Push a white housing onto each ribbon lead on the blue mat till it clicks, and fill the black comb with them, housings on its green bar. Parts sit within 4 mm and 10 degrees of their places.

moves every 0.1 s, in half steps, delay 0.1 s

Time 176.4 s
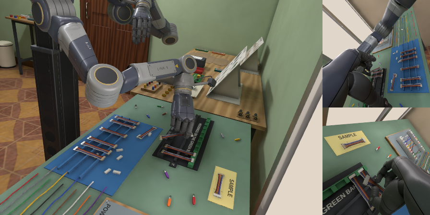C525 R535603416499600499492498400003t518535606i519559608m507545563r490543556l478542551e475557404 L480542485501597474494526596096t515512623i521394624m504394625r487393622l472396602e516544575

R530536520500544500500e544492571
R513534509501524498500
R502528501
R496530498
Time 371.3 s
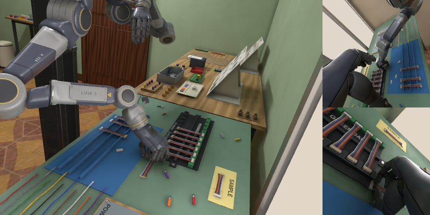C525 R509622402501600499593499463004t510533607i519558609m506544562r490542556l478541551e414564376 L479542484502597474495526596096t515512623i521394624m504394625r487393622l472396602e513544577

R498500509
R496500505
R496502499
R496502499t508521486i504480486m500501500r500501499
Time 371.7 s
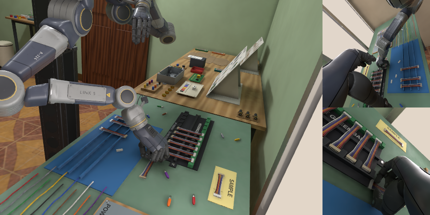C525 R508622401501600500593499464004t512533608i519558608m506544562r490542556l478541551e413562376 L480542485501597474495526596096t515512623i521394624m504394625r487393622l472396602e513544577

hold
hold
hold
Rt504512494i502489494
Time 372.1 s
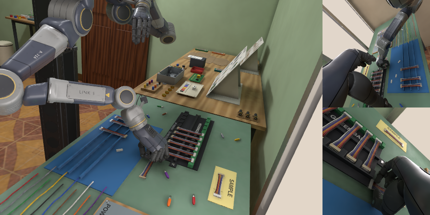C525 R508622401502600500594499465004t512533608i519558608m506545562r490543556l478542551e412562376 L480542485501597474495526596096t515512623i521394624m504394625r487393622l472396602e513543577

R497502498t500499500i500499500
Rt500498500i500501500
Rt500497500i499503500
R497500500t500497500
